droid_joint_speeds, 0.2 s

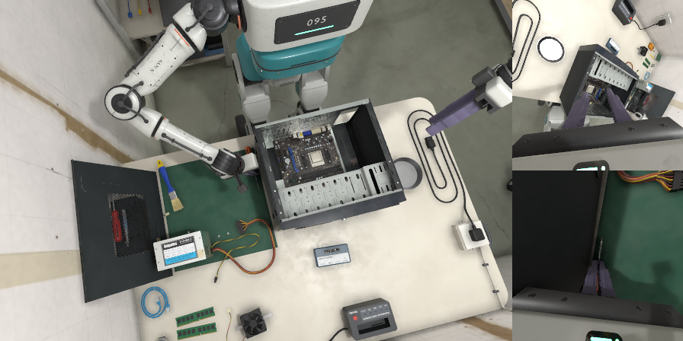R joints 62 63 -96 109 82 -51 -137, 367 -218 722, -1 34 -94, 2 -94 -34, 4. L joints 117 69 -97 104 -56 80 72, 445 240 1092, 14 -51 -85, 54 -68 50, 44. Torso joints 346. Base. Camera 609 -260 1802, -22 5 -97, 25 97 -1

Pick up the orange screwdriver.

[0.00, 0.00, 0.00, 0.00, 0.00, 0.00, 0.00, 1.00, 0.00, 0.00, 0.00, 0.00, 0.00, 0.00, 0.00, 0.65, 0.000, 0.000, 0.000, 0.00]
